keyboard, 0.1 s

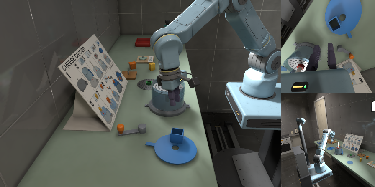R 96 392 639, 14 99 -10, -58 0 -82, 22. Base. Camera 536, -2 49 87, 100 4 0

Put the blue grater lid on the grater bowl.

> d4 f13 s8 i1 q6 j2
